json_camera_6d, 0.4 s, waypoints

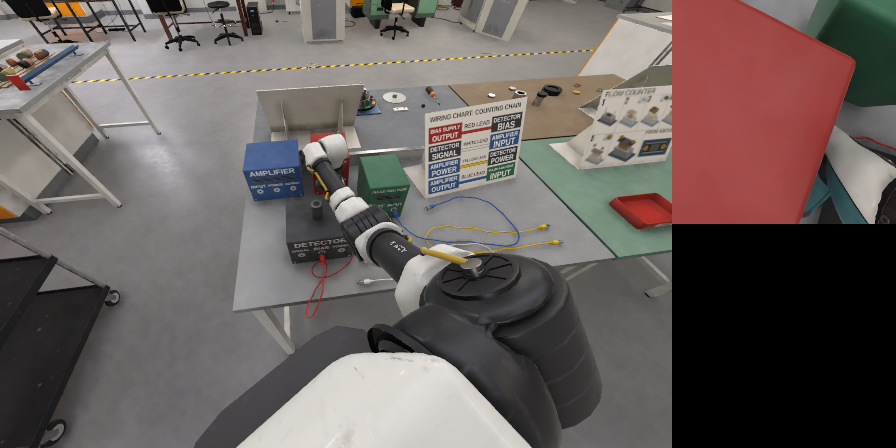R -52 -121 895, -64 31 70, 75 46 48, 1, tips 15 35 106, 19 56 108, 6 45 63, -10 43 56, -22 42 51. Base. Head -38 52. Camera 1537, 0 -61 -79
{"arm": {"position": [-0.052, -0.121, 0.895], "rotation": [0.173, -0.830, 0.531, 0.747, 0.462, 0.478], "gripper": 0.001, "thumb": [0.015, 0.035, 0.106], "index": [0.019, 0.056, 0.108], "middle": [0.006, 0.045, 0.063], "ring": [-0.010, 0.043, 0.056], "little": [-0.022, 0.042, 0.051]}, "base": [0.000, 0.000, 0.000], "head": [-0.665, 0.907]}

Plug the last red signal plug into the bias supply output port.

{"arm": {"position": [-0.053, -0.120, 0.893], "rotation": [0.169, -0.833, 0.526, 0.746, 0.457, 0.484], "gripper": 0.000, "thumb": [0.020, 0.052, 0.096], "index": [0.022, 0.039, 0.097], "middle": [0.006, 0.045, 0.062], "ring": [-0.011, 0.044, 0.055], "little": [-0.021, 0.041, 0.052]}, "base": [0.000, 0.000, 0.000], "head": [-0.664, 0.907]}
